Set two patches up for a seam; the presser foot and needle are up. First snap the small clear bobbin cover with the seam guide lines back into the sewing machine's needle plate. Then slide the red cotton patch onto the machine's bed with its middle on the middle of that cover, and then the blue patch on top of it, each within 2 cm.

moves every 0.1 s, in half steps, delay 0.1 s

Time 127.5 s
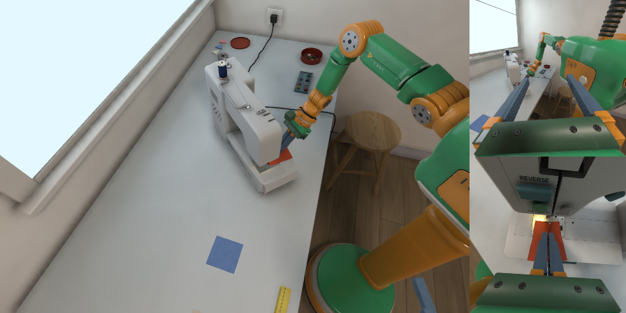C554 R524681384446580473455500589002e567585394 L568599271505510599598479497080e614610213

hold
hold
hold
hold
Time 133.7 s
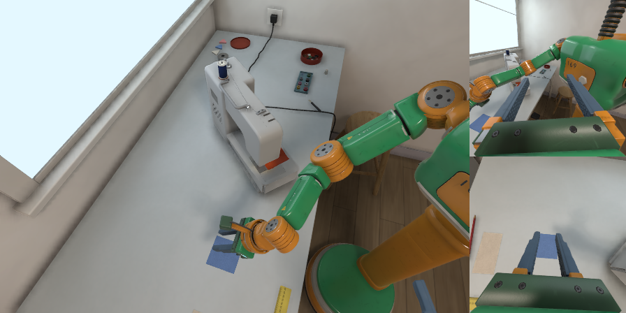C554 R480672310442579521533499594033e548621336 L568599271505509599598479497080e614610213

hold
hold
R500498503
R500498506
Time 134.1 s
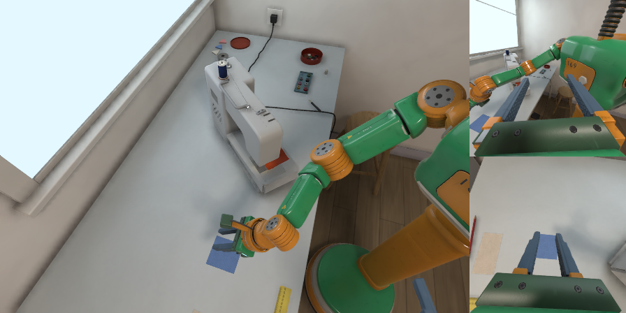C554 R480672310442579521533500594033e548621337 L568599271505510599598479497080e614610213

hold
hold
hold
hold
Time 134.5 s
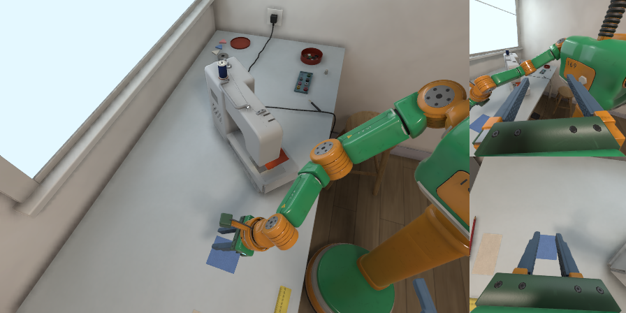C554 R480672311442579521533500594033e548621337 L568599271505510599598479497080e614610213

R503508500e500506497 L501508501e496508501
R503520500e500520497 L503522503e496522501
R503536503e500536497 L503536503e497538500
R503548503e502544496 L501548501e499546501
R501556501e503546494 L501556501e499550501
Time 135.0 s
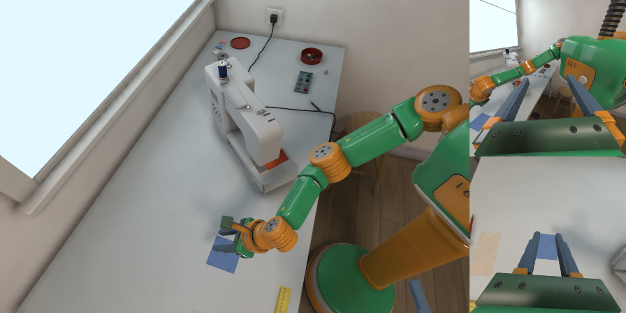C554 R480676310442579521533500594033e548625337 L569604271505510599598479497080e614614213

R501550501e502544493 L501552501e499548501
R501544501e500542497 L503544503e499544501
R503542503e500542497 L503542503e497542500
R503538503e499540499 L503540503e496542501
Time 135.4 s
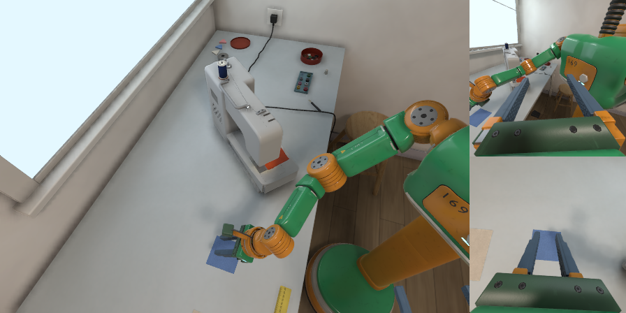C554 R480687310442579521533500594033e548635336 L568615271505509599598479497080e615624213

R501538501e500540497 L501540501e496542501
R501540501e499540496 L501542501e496544501
R503538500e499540499 L501538501e497542500
R503526503e496536501 L504528502e494536500
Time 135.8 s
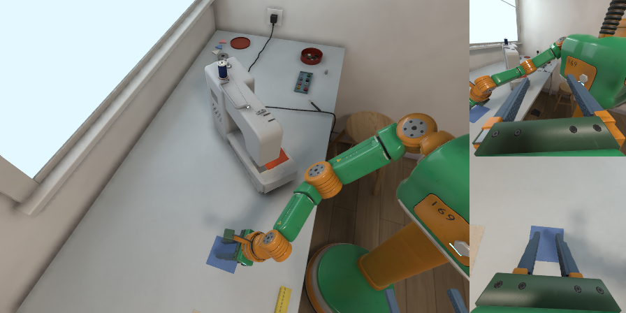C554 R480696311442579521533500594033e548644336 L568623271505510599598479497080e614633213

R503512503
L503502503
hold
hold
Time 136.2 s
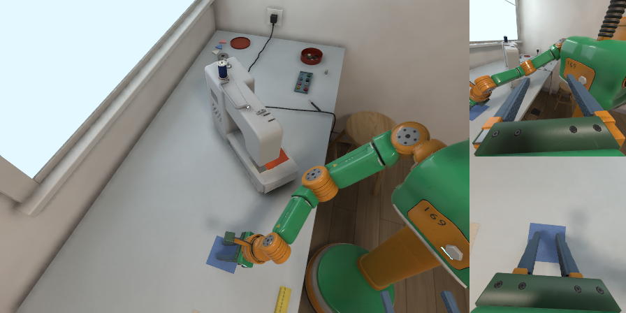C554 R480699311442578521533500594033e548649337 L568627271505510599598479497080e614637213

R501500501
L501500501
R501504501500502500500
R501508501500506500500
R500508500500506500500
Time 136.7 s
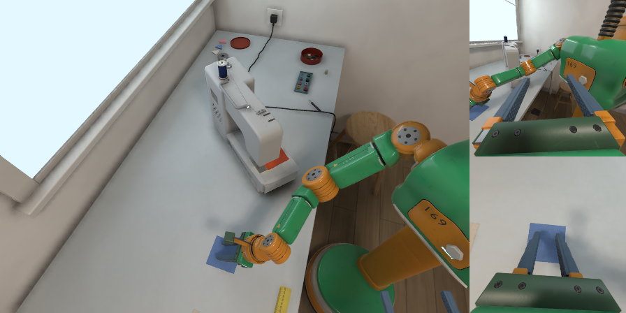C554 R480700311442579521534500594033e548648336 L568627271505510599598479497080e614637213

R500508500499504499500
R501510501
R503510503
R503510503
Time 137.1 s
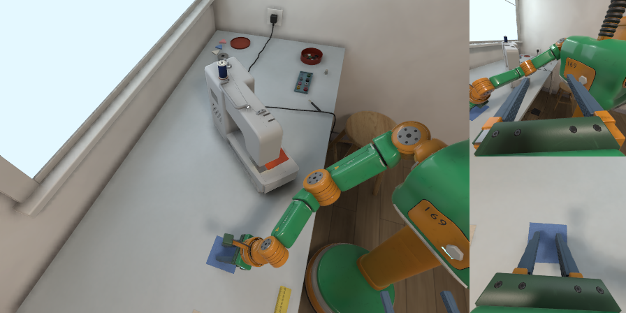C554 R480702310443579523537500593033e548648334 L568627271505510599598479497080e614637213

R501510501
R501510501
R501500501
R501498501
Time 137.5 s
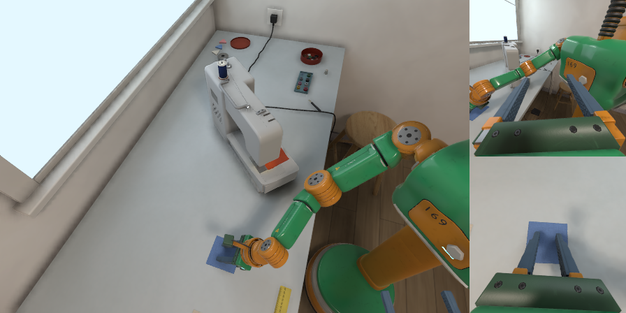C554 R480703310443579523537500593033e548648333 L569627271505510599598479497080e614637213

hold
hold
hold
hold
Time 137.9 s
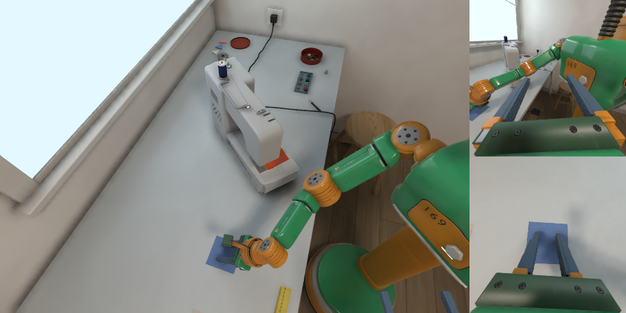C554 R479703310443579523537500593033e548648333 L568627271505510599598479497080e614637213

R503504503
R503508503500500500494
hold
hold
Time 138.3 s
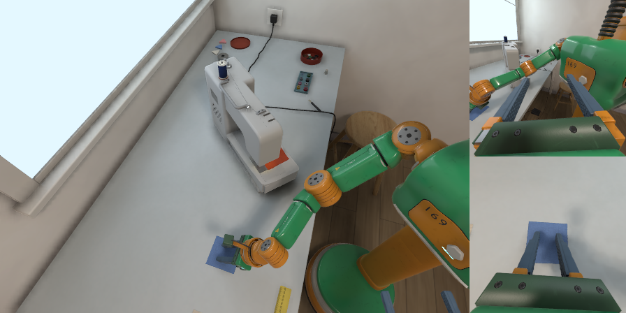C554 R480703310443579523537500593027e548648333 L569627271505510599598479497080e614637213

R501508501500500500494
hold
R501508501499500499494
hold
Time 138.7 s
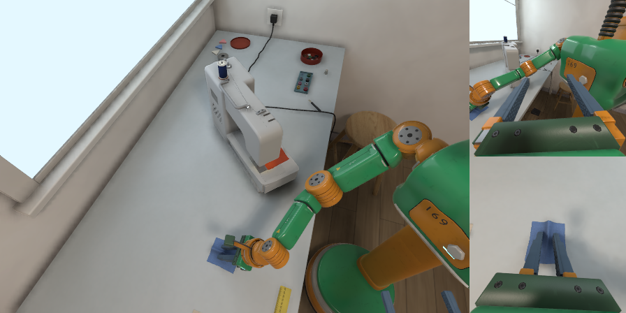C554 R480703310442578523537500593021e549648333 L569627271505510599598479497080e614637213

R500508503499500499495
hold
R500508503499500499497
hold
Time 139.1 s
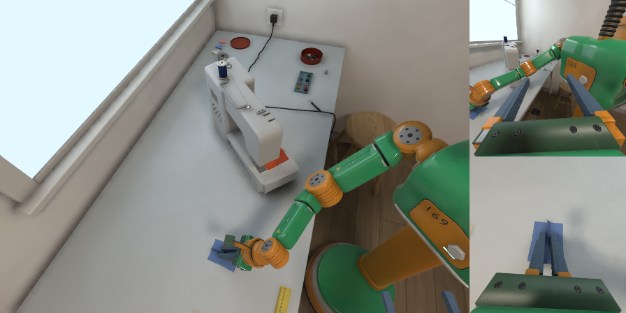C554 R480703310442578523537500593010e549648333 L569627271505510599598479497080e614637213

R501508504499500499497
hold
hold
hold
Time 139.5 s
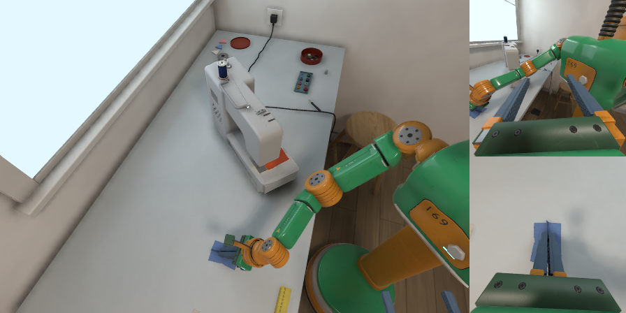C554 R480703310442578522537501593002e549648333 L569627271505509599598479497080e614637213

hold
R501504504501500499504 L500496503
R501494504e502486496 L500488503e500488500
R500480503e502472496 L500474503e500472500
R501462501e500460500 L501460504e499462501
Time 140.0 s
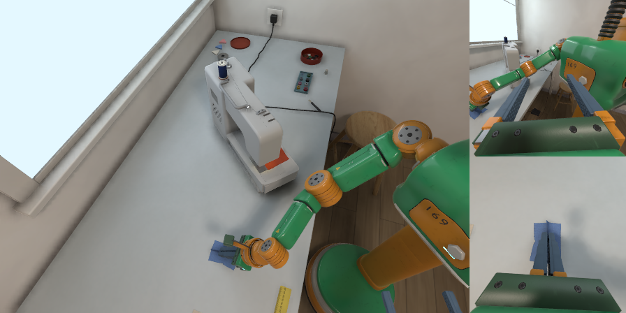C554 R479702310443579523537500593002e549646333 L568624271505509599598479497080e614635213

R504446502e497458503 L506448503e496456501
R506450503e499458501 L506452503e496458501
R503456503e500458497 L501458501e496458501
R501460501e500458497 L501462501e496460501
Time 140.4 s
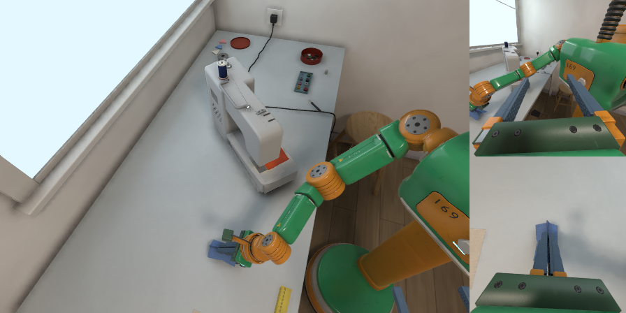C554 R480693310443579523537500593002e548639334 L569615271505510599598479497080e614628213

R501462501e500460497 L501462501e497462503
R503462503e501460499 L503462503e497462503
R503460503e500458497 L503460503e497460503
R503458503e500456497 L503460503e496458501
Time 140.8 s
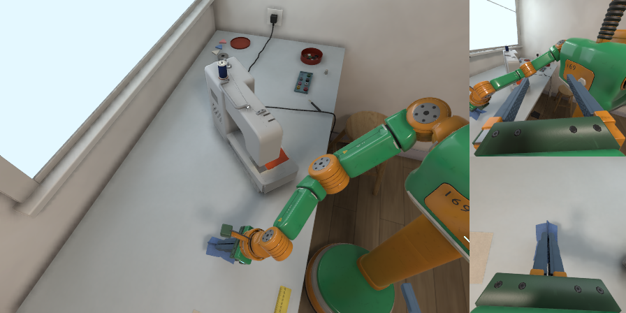C554 R480684310443579523537500593002e548629334 L568606271505510599598479497080e614617213

R503458503e500458497 L501460501e496460501
R503458503e500458497 L501460501e496460501
R501460501e502458496 L501462501e497460503
R501460501e502458496 L503460503e499460501
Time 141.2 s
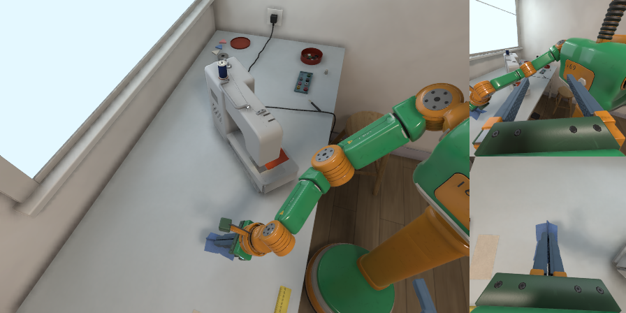C554 R480676310443579523537500593002e548622334 L568598271505510599598479497080e614611213

R504464502e502460496 L503464503e499462501
R503472503e503460494 L503472503e500466503
R503486503e502476493 Le500480503
hold
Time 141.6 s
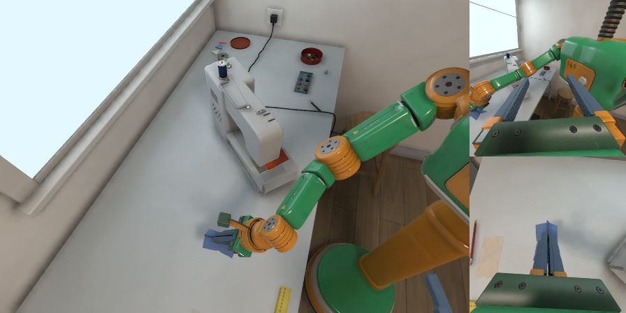C554 R479669310443579523537500593002e548614333 L568592271505509599598479497080e614603213

hold
L501498501
hold
R506498503
R524500516499492501500
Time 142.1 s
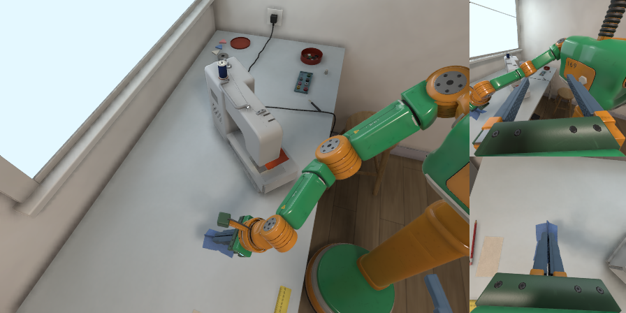C554 R479670310443579523537500593002e549613333 L568592271505510599598479497080e614602213

R546500531498482504500
R561500544500478506500
R572500553501474504500
R579500557501472504500
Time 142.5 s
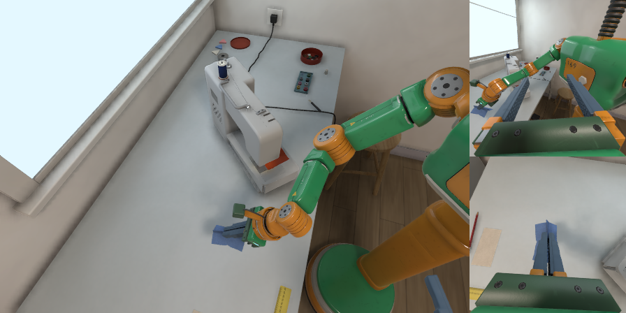C554 R487669315438577516527501596002e552620348 L568592271505509599598479497080e614602213

R585500560500468506500
R588502560500468506500
R588502560500470506500
R588500557501470507500
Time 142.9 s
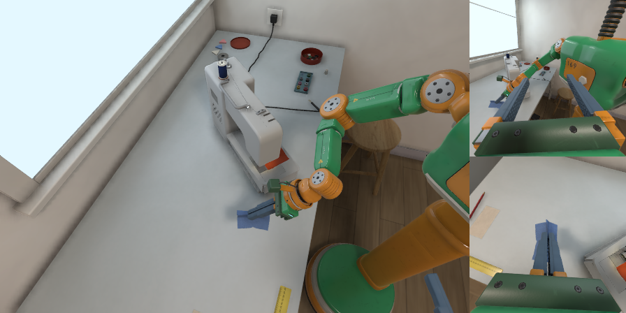C554 R504669327432573501504502600002e561618374 L568592271505509599598479497080e614602213

R588500557503468506500
R586500559503468506500
R585500560501468507500
R581500561500468506500
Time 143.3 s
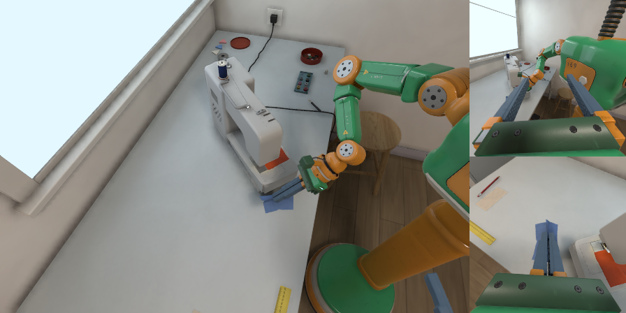C554 R523668340430569484478501598002e570598394 L568592271505509599598479497080e614602213

R568500571503472494500
R547500582507478485500
R519500592510486476500
R493500600512490475500
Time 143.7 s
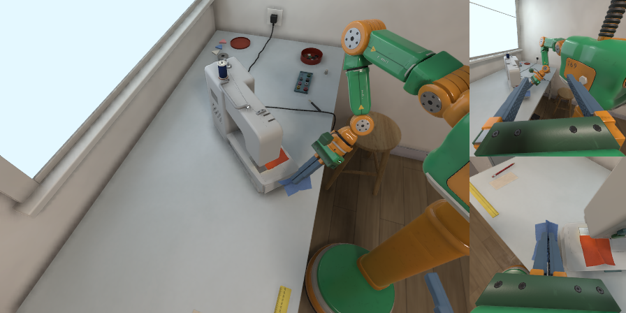C554 R535668353436571473462501592002e568582395 L568592271505510599598479497080e614602213

R473500603510492485500
R463502604506494494500
R458506604501496501500
R457512597
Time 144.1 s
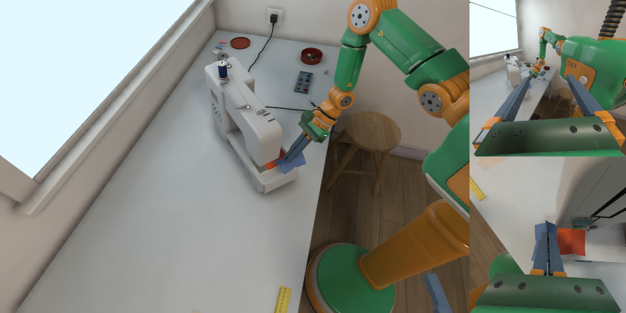C554 R530668372446580472455501589002e568570393 L568592271505510599598479497080e614602213

R472530563
R487544527504502499500
R496532504
hold
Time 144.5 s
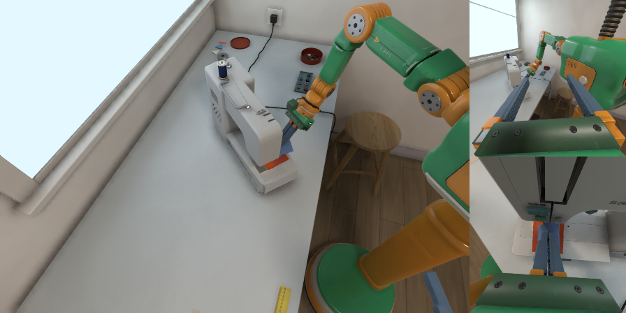C554 R524673385446579471454501589002e568577395 L568592272505510599598479497080e614602213

hold
hold
R503500500
hold
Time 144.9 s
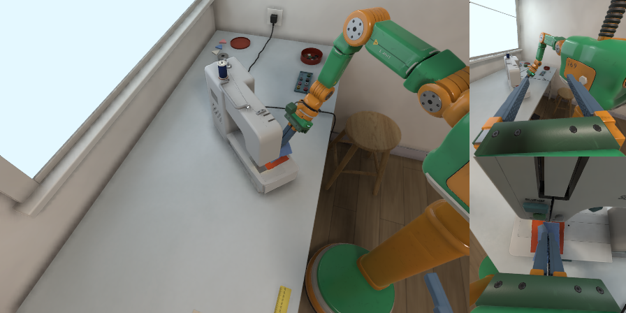C554 R524675385447580472455501589002e568578395 L568592271505510599598479497080e614602213

R503502500
R501504499
R500508497
R502510496
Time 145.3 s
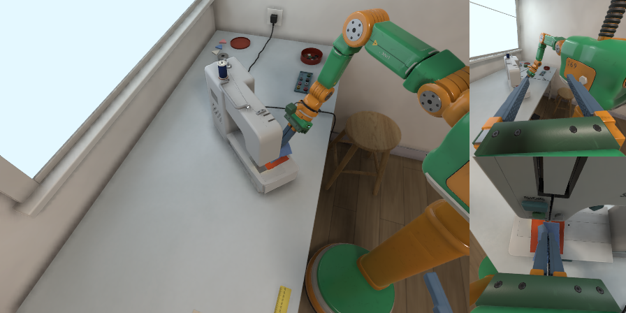C554 R524676385447580472455501589002e568579395 L568592272505510599598479497080e614602213

R503510497
R501510499501498501500
R501510499
R501510499
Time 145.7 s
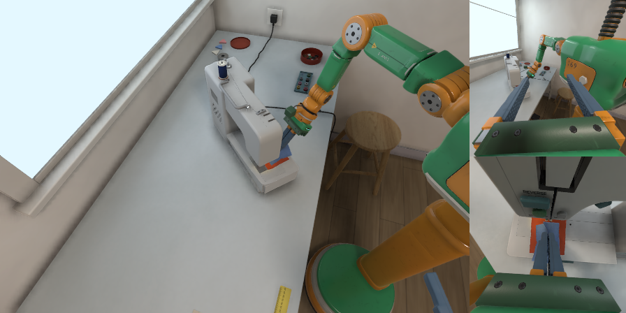C554 R524678385446580472454500589002e569581395 L568592272505510599598479497080e614602213

R501510499
R501510499
R501510499
R501510499
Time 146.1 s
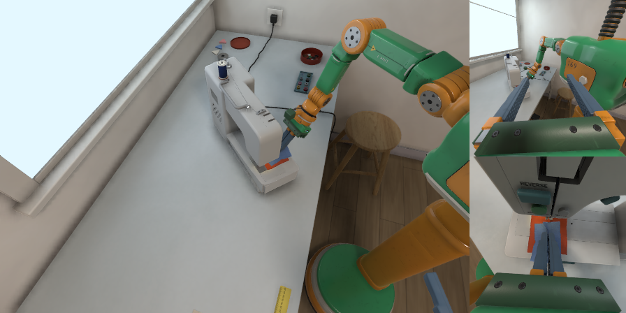C554 R523681385446580472454500589002e569585396 L568592271505510599598479497080e614602213

R503508500
R503510500
R503500500
hold
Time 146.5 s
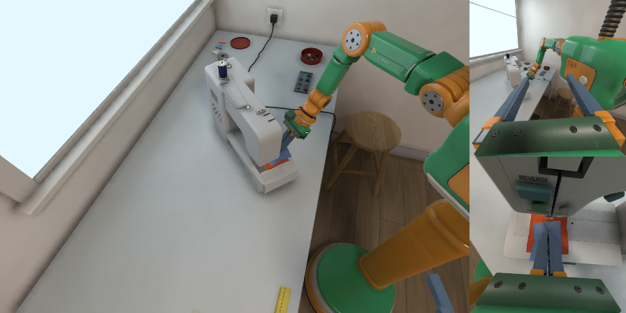C554 R523681385446579472454500589002e569586396 L569592271505510599598479497080e614602213

R500500500
hold
hold
hold
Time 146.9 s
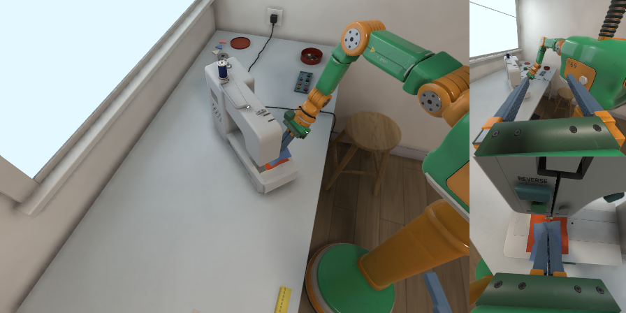C554 R523681385446580472454500589002e569585396 L568592271505510599598479497080e614602213

R503504500
R501506499501500499530
R503506500501500499500
R503506500
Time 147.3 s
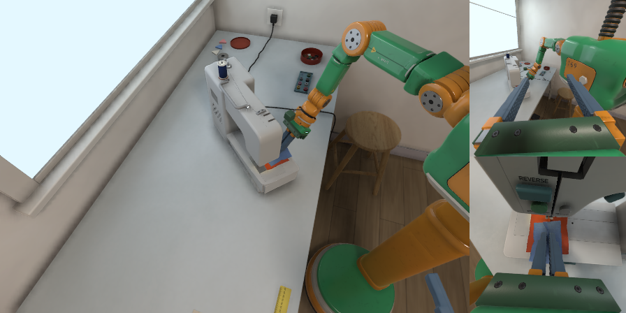C554 R523681385446580473454500589016e569585396 L569592271505510599598479497080e614602213

hold
hold
hold
hold
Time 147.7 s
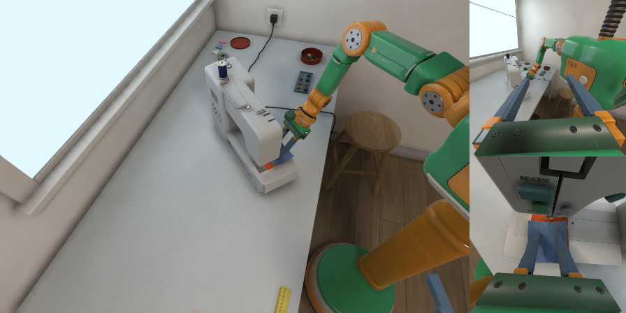C554 R523681385446580473454499589032e569585396 L569592271505510599598479497080e614602213

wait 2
R503488500498500504500
R501472499496500510494
R492470497493500515500
R486482491490500515500
R480496488493500513500
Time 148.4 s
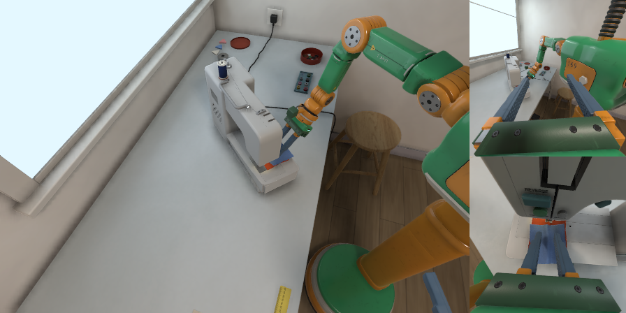C554 R522677384440574470454499589026e569584396 L568592272505510599598479497080e614602213

R481506485496500510500
R486518491498500507500
R496524496
R501520499
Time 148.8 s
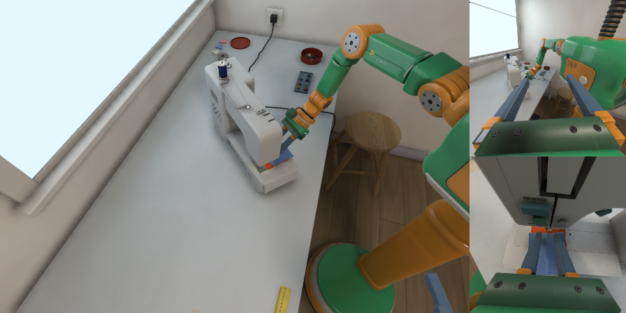C554 R519679382436570467454499589026e570588396 L568592271505510599598479497080e614602213

R503514500
R501508499
R499506499499500501500
R492506494496500504500
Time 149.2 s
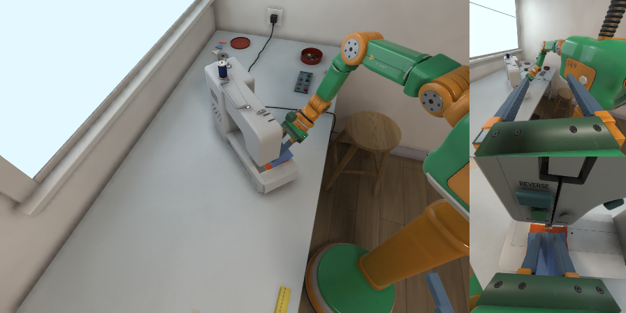C554 R518681382435569467454499589026e571592396 L569592271505510599598479497080e614602213

R485506490496500507500
R480506488496500510500
R479506490494500508500
R485506493
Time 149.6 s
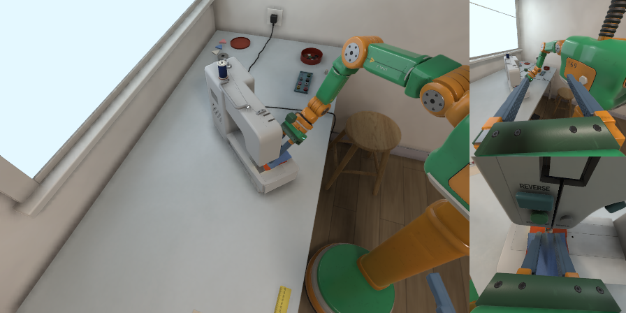C554 R516681381431563465454499589025e571596395 L569592271505510599598479497080e614602213

hold
R494506497500500500500
hold
hold
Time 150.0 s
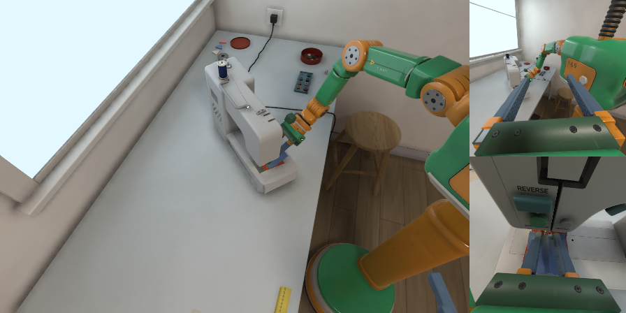C554 R515681380430562464454500589025e571596395 L569592271505510599598480497080e614602213

hold
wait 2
R497508497500500500505
hold
hold
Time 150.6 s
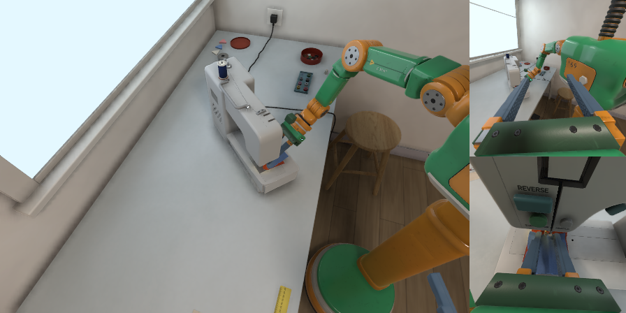C554 R515681380430562464454499589026e571596395 L569592271505510599598479497080e614602213

hold
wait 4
R503492500502500496500
R510478504
R527466513504500493500
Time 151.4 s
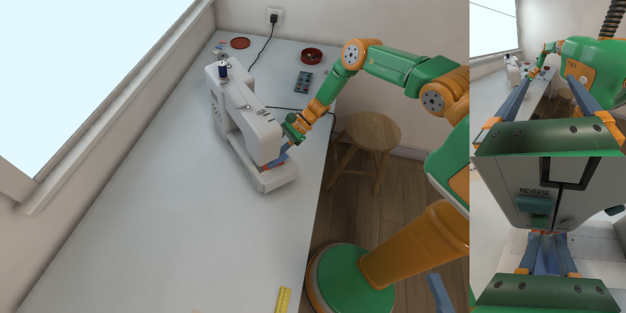C554 R515680380431563465454500589030e571595395 L569592271505510599598479497080e614602213

R548464521506500489500
R567472530509500483500
R573484533510500479500
R549494522507500485500
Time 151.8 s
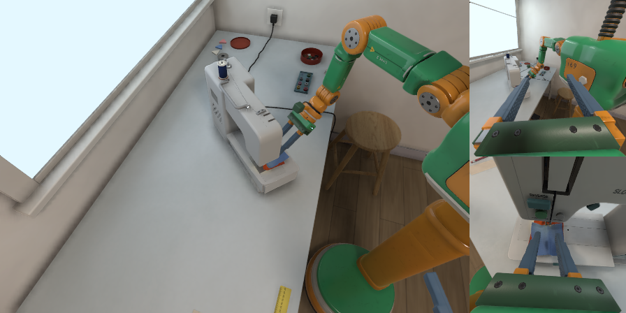C554 R527674386438572469455499589030e568581395 L569592272505510599598479497080e614602213

R518498508
hold
hold
hold
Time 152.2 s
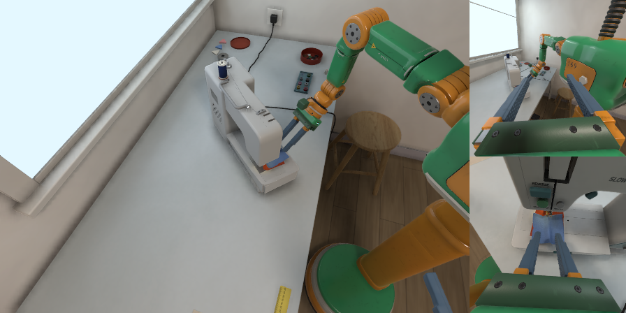C554 R529673387440574470455500589030e568579395 L568592272505510599598479497080e614602213

hold
hold
hold
R503500497
hold
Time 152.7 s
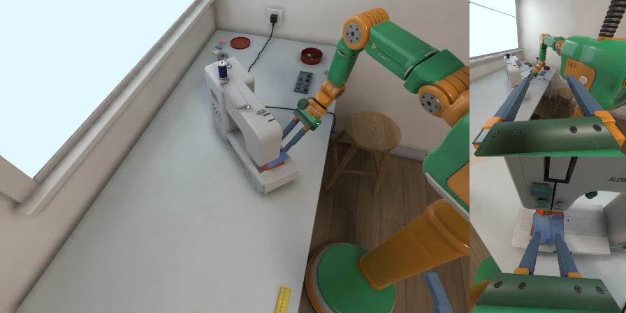C554 R529673387440574470455500589030e568579395 L568592272505510599598479497080e614602213

hold
hold
R504514502502500496500
R506528503504500490500
R506532503504498490500
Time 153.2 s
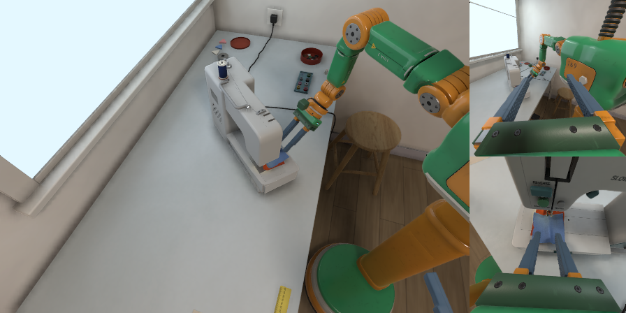C554 R529675387441575470455500589030e568580395 L568592271505510599598479497080e614602213

R503528500503500494500
R503522497503500497500
R504518499
R503510500
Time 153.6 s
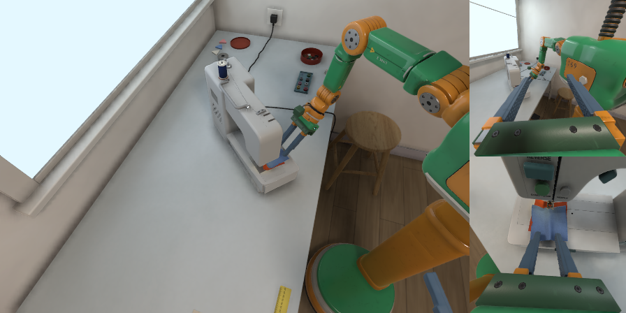C554 R530681388445579472454500589030e569584396 L568592272505510599598479497080e614602213

R501504499
R494504497
R492504494
R487504493
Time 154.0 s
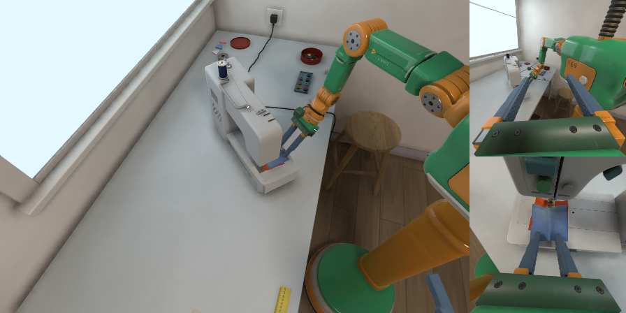C554 R530681388445579472454499589030e569585396 L569592271505510599598479497080e614602213

R487504493
hold
hold
hold
